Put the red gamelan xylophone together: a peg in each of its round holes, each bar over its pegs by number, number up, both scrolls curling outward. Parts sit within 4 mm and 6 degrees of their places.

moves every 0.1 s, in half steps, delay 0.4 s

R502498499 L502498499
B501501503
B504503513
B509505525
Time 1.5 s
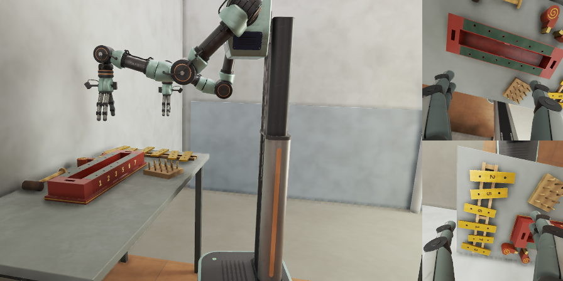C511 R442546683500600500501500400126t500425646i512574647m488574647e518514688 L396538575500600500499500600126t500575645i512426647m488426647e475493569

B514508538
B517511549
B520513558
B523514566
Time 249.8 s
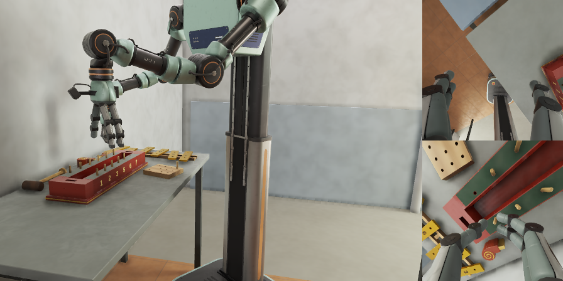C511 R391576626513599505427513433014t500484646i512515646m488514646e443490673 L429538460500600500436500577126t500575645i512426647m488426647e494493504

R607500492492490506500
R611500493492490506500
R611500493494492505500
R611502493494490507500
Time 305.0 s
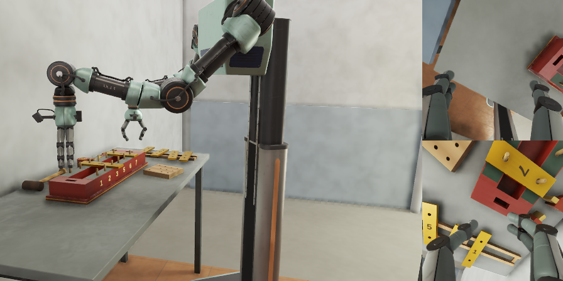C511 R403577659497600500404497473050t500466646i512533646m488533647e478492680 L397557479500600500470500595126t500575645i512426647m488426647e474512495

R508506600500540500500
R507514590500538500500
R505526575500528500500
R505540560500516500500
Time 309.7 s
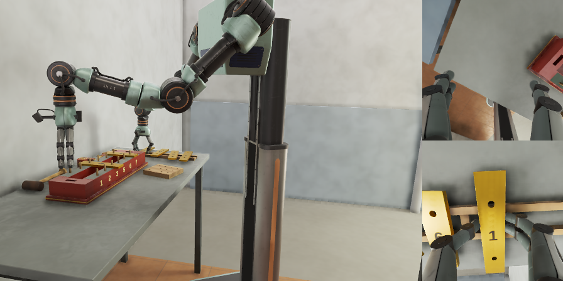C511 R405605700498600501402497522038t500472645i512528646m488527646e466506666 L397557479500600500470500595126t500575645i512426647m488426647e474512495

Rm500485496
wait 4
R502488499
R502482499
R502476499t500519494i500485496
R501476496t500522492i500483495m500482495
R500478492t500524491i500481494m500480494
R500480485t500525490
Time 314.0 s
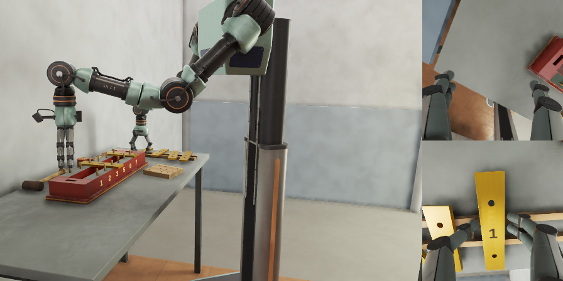C511 R403603694498600501403498522050t500466646i512533647m488533647e469506667 L397557479500600500470500595126t500575645i512426647m488426647e474512495

R508478523
R508482521
R507488512
R505494504
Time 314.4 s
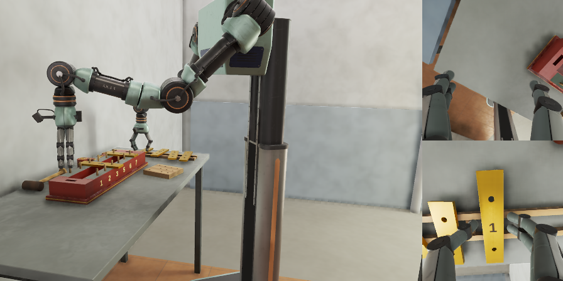C511 R404599697498600501403498522050t500466646i512533647m488533647e471503671 L397557479500600500470500595126t500575645i512426647m488426647e474512495

hold
hold
hold
hold
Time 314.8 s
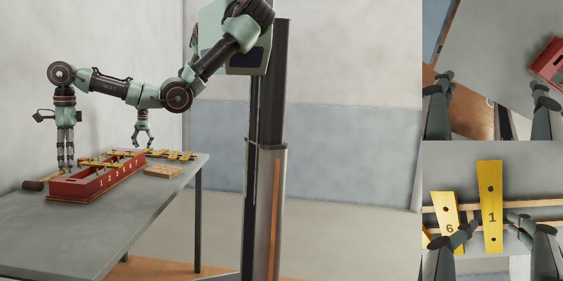C511 R405597700498600500403498522050t500466646i512533647m488533647e472501673 L397557479500600500470500595126t500575645i512426647m488426647e474512495

hold
R502496499
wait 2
R502510501
R502524501
R501528498
R502522499
R502518499
R502516499
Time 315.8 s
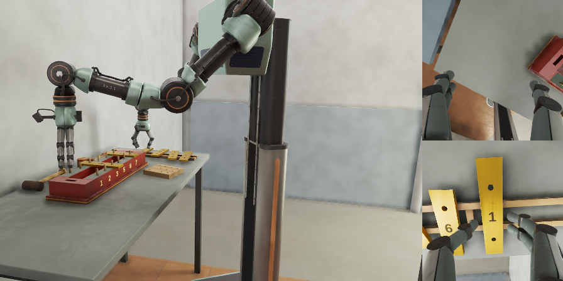C511 R405600700498600500403498523050t500466646i512533647m488533647e470503670 L397557479500600500470500595126t500575645i512426647m488426647e474512495

R502510499
hold
hold
hold
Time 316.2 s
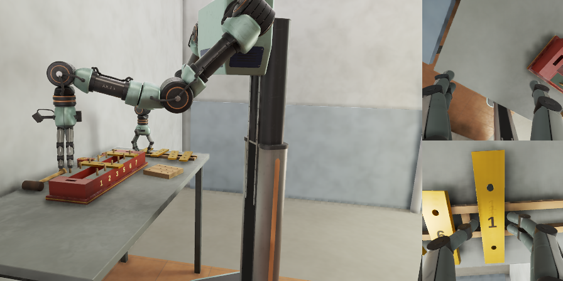C511 R404605700498600500403498522050t500466646i512533647m488533647e466506666 L397557479500600500470500595126t500575645i512426647m488426647e474512495

Rt500505500i500495500m500495500
hold
Rt500505500i500495500m500495500
Ri500495500m500495500
Rt500500499i500495500m500495500
Rt500502500i500499500m500499500
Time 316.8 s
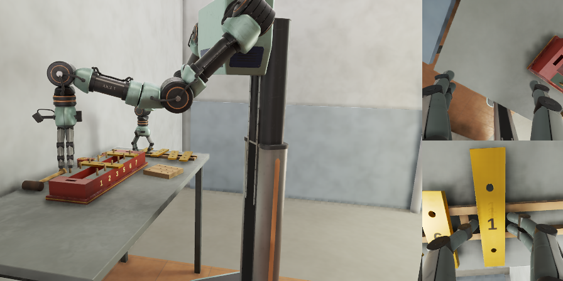C511 R404605700498600501403498522046t500468646i512531647m488531647e466506666 L397557479500600500470500595126t500575645i512426647m488426647e474512495

Rt500512497i500493498m500493498
Rt500522494i500487496m500486496
Rt500527490i500481494m500481494
hold
Rt500520494i500485496m500484496
Rt500518494i500486496m500485496
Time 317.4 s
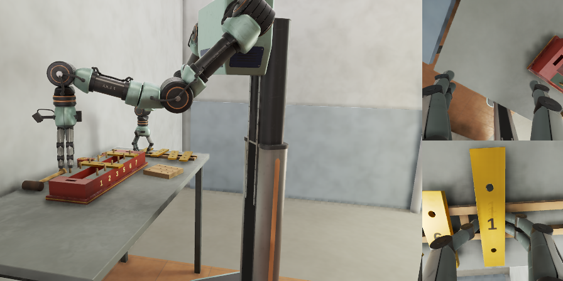C511 R405605700498600501403498523038t500472645i512527646m488527647e466506666 L397557479500600500470500595126t500575645i512426647m488426647e474512495

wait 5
R502482499
R502466499
R502446501t500520494i500485496
R502430499t500522493i500483495m500483495
R502416499t500524491i500481494m500481494
R501406496499502502500t500526491i500480494m500480494
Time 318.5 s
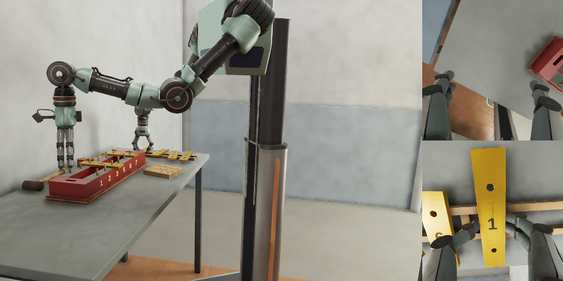C511 R404603700498600501403498522038t500472645i512527646m488527647e468505668 L396557479500600500470500595126t500575645i512426647m488426647e474512495

R499406481499510502500
R496418459500522500500
R491440431498532499500
R489462411498536499500
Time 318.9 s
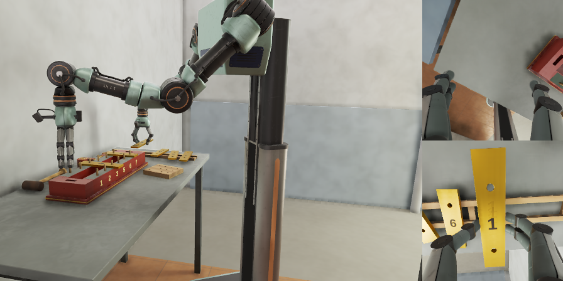C511 R404587700497600501403497523038t500472645i512527646m488527647e475493679 L397557479500600500470500595126t500575645i512426647m488426647e474512495

R487478398500536500500
R485486391500534500500
R484492387500534500500
R482494384499534502500
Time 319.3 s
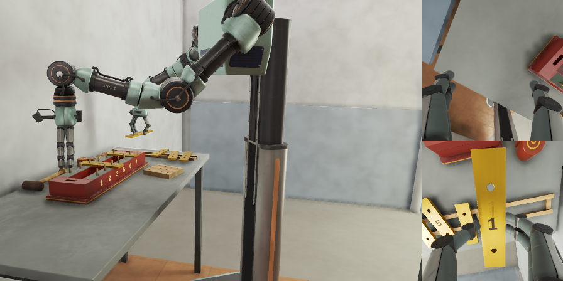C511 R402576687498600501409498542038t500472645i512527647m488527647e474479685 L397557479500600500470500595126t500575645i512426647m488426647e474512495

R484494387499532502500
R484494387500532500500
R484494387500532500500
R484494385499530502500
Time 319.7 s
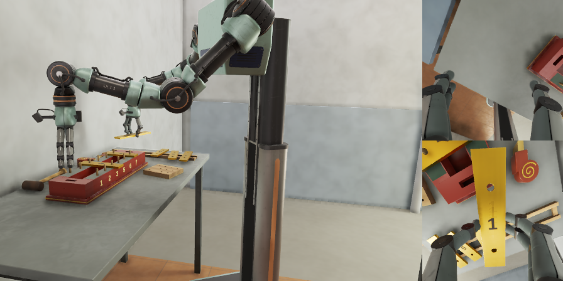C511 R398575664498600502423497563038t500472645i512527647m488527647e475495678 L397557479500600500470500595126t500575645i512426647m488426647e474512495

R484494385499530502500
R484494385500532500500
R484494385500532500500
R484494387500532500500
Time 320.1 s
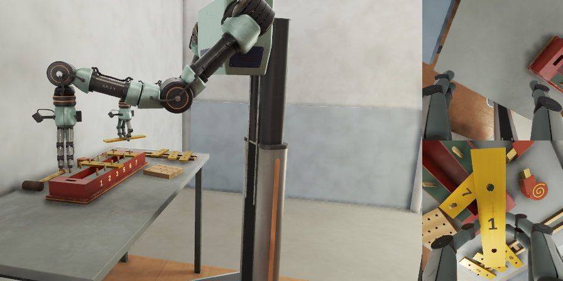C511 R394575640498600502440497580038t500472645i512527647m488527647e472513661 L397557479500600500470500595126t500575645i512426647m488426647e474512495

R484492387499532502500
R484492387499532502500
R484494385500532500500
R486494387500530500500
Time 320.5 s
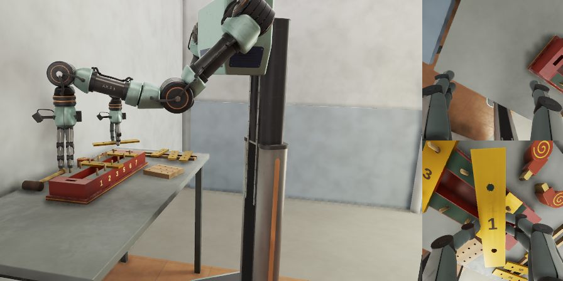C511 R389575616499600503460497592038t500472645i512527647m488527647e466525636 L397557479500600500470500595126t500575645i512426647m488426647e474512495

R484494385499530502500
R484494387499532502500
R484494387500532500500
R484494393500530500500
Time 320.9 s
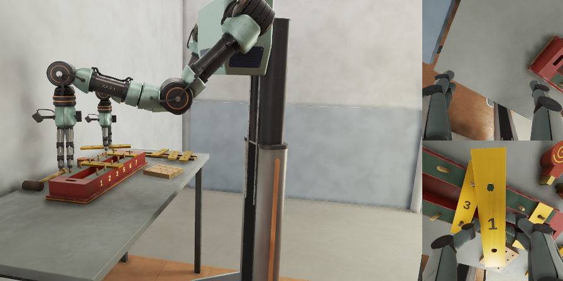C511 R385575592500600503483497598038t500472645i512527647m488527647e462528612 L397557479500600500470500595126t500575645i512426647m488426647e474512495

R488496407499530502500
R490502422499528502500
R494508442499520502500
R496510459498510501500
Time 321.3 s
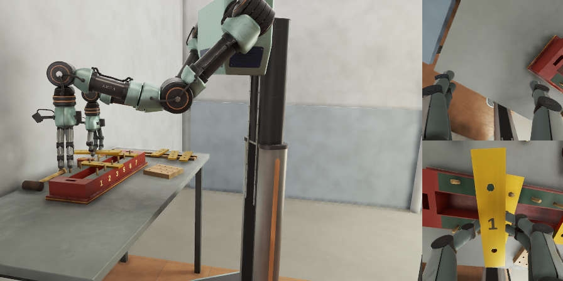C511 R381575568501600503506497600038t500472645i512527647m488527647e456522592 L397557479500600500470500595126t500575645i512426647m488426647e474512495

R499516475498504501500
R498518485
R502512494500500500500
R502500499
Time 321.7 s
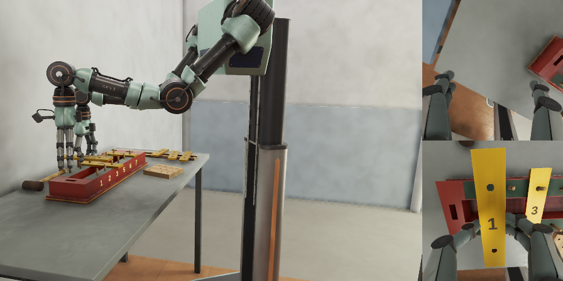C511 R379578554501600503521497598038t500472645i512527647m488527647e453517584 L397557478500600500470500595126t500575645i512426647m488426647e474512496

R502494501
R502494501
hold
hold
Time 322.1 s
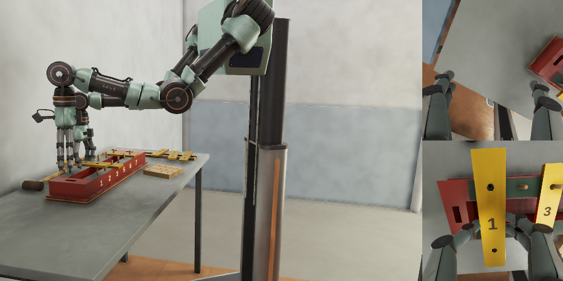C511 R378581552501600503522497598038t500472645i512527647m488527647e451516583 L397557479500600500470500595126t500575645i512426647m488426647e474512496

hold
hold
hold
hold
R503494503
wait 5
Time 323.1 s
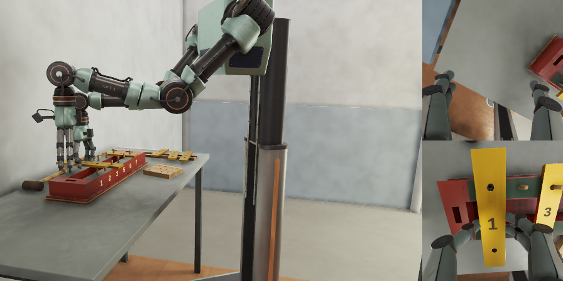C511 R378581552501600502522497598038t500472645i512527647m488527647e451516583 L397557479500600500470500595126t500575645i512426647m488426647e474512495

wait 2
R502498499498500501500
R502504499497500503500
R504506501497502503500
R502504501
R502504501
R502504501
R504504501
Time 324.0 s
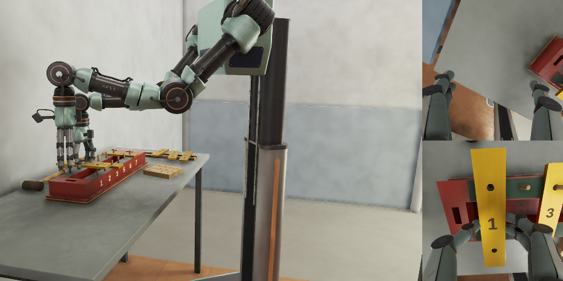C511 R378583552499600501522499598038t500472645i512527647m488527647e452517583 L397557479500600500470500595126t500575645i512426647m488426647e474512495

R504504501
R504506501
R502504501
R502504499
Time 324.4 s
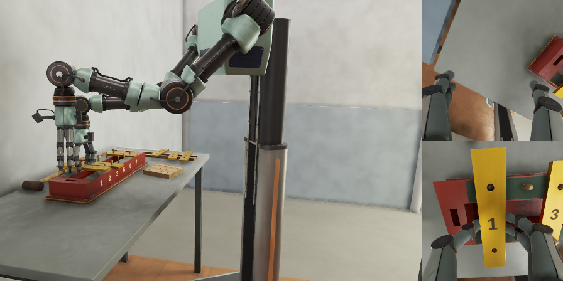C511 R378585552499600500523500597038t500472645i512527647m488527647e452516584 L397557479500600500470500595126t500575645i512426647m488426647e474512495

R502504501
R504504501
R504502501
R504504501
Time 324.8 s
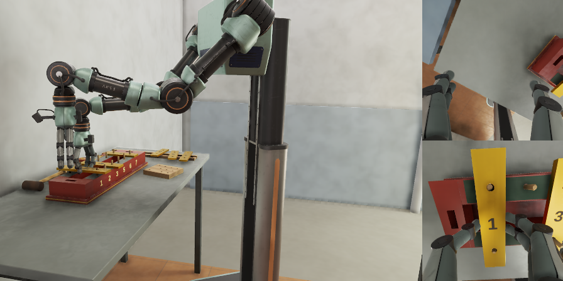C511 R378588552499600500523500597038t500472645i512527647m488527647e451516584 L397557479500600500470500595126t500575645i512426647m488426647e474512495

R504504501
R504502501
R504500499
hold
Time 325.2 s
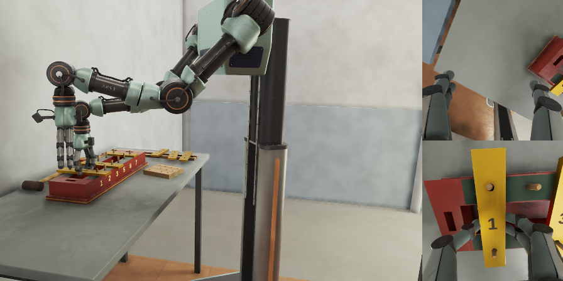C511 R378590552499600500523500597038t500472645i512527647m488527647e451516584 L397557479500600500470500595126t500575645i512426647m488426647e474512495

R504498501
hold
hold
R502494501
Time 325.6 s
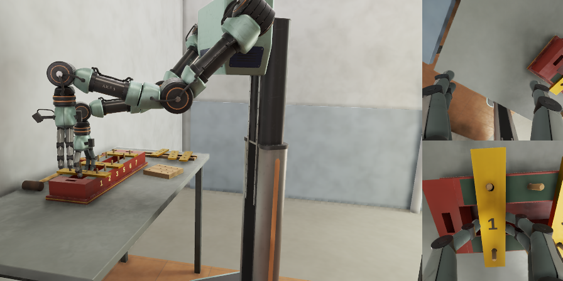C511 R378591552499600501523500597038t500472645i512527646m488527647e450516584 L397557479500600500470500595126t500575645i512426647m488426647e474512495

hold
hold
hold
R504494501
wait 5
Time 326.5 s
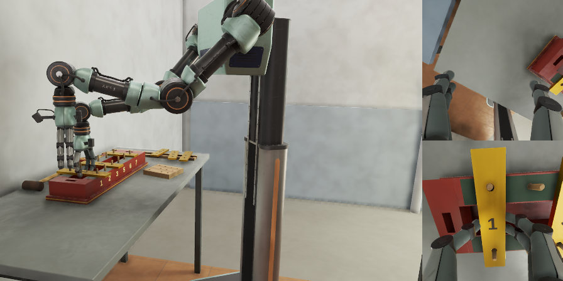C511 R378591552499600501523500597038t500472645i512527647m488527647e450516584 L397557478500600500470500595126t500575645i512426647m488426647e474512495

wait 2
R504496501t500520493i500483495m500483495
R504498501t500508498i500494499m500493499
R504500501t500499500i500501500m500501500
R504500501t500498500i500502500m500502500
Rt500498500i500503500m500503500
Rt500497500i500504500m500504500
hold
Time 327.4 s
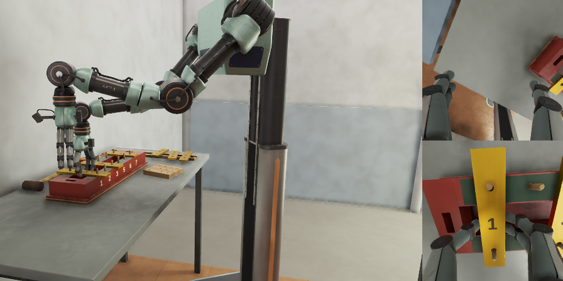C511 R378591552499600501523500597040t500471646i512528647m488528647e450516584 L397557479500600500470500595126t500575645i512426647m488426647e474512495

hold
hold
hold
hold
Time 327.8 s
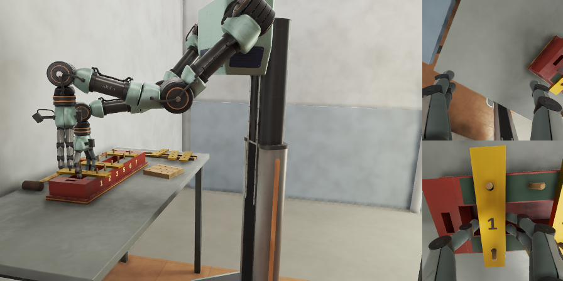C511 R378591552499600500523500597048t500467646i512532647m488532647e450516584 L397557479500600500470500595126t500575645i512426647m488426647e474512495

hold
R502494501
R502484501
R502472501
R502454501
R500442500
R481442494
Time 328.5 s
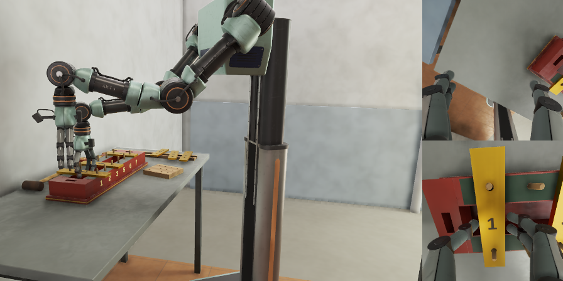C511 R378590552499600500523500597048t500467646i512532647m488532647e451516584 L397557479500600500470500595126t500575645i512426647m488426647e474512495

R462452489
R456468487
R466486490
R481496494
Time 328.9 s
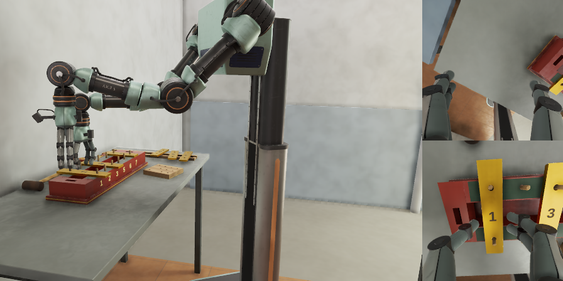C511 R377580551499600500522500597048t500467646i512532647m488532647e451515583 L397557479500600500470500595126t500575645i512426647m488426647e474512495

hold
hold
hold
B500500499
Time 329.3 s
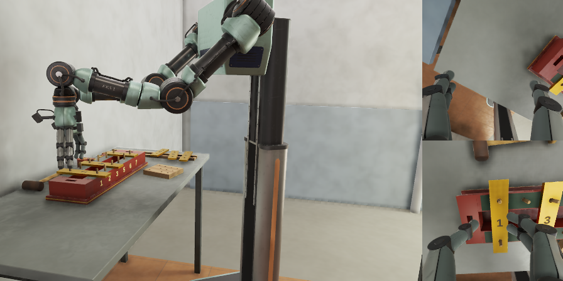C511 R369576549499600501523499597048t500467646i512532647m488532647e442507582 L396557478500600500470500595126t500575645i512426647m488426647e474512495

B498499491
B494497475
B489496457
B486495444
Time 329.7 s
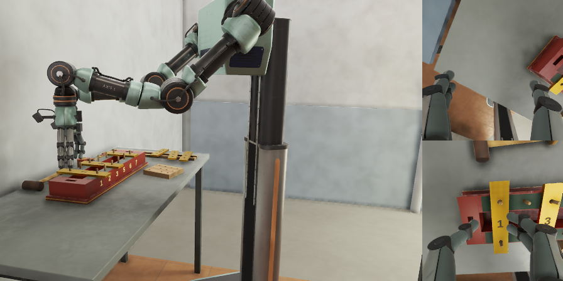C511 R369576549499600500523500597048t500467646i512532647m488532647e442507582 L397557479500600500470500595126t500575645i512426647m488426647e474512496

B484494438
B485494441
B487495450
B492497467
